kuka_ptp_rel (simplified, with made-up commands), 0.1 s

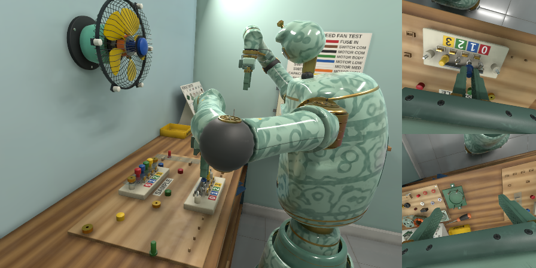R joints 148 60 -86 125 -101 141 -162, 333 -251 322, 0 0 -100, 0 100 0, 110. L joints 105 57 -87 134 129 -112 113, 397 214 96, 1 0 -100, 1 100 0, 11. Torso joints 211. Base. Camera 250 873 426, 23 -93 -30, -96 -26 6

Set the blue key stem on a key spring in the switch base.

L: PTP_REL {A1 -0.20, A2 0.06, A3 -0.04, A4 0.12, A5 -0.28, A6 0.11, A7 0.00}
L: GRIP(0.0)
